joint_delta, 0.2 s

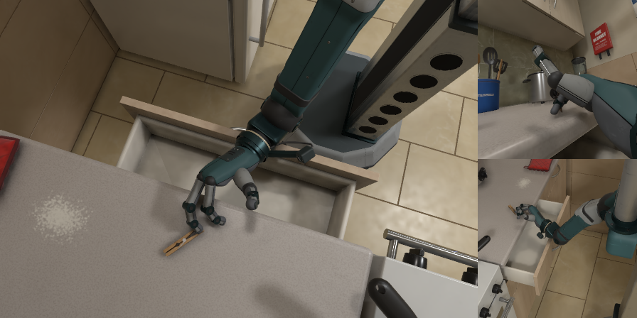R joints -69 132 17 -67 46, 270 636 912, -10 94 -31, 73 28 62, 0, tips 109 59 54, 20 36 107, 4 67 126. Torso joints 957. Camera 222 642 1445, 8 -23 -97, -95 -31 0

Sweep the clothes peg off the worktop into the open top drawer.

R500506490507500501t500500501i500517511m501481491
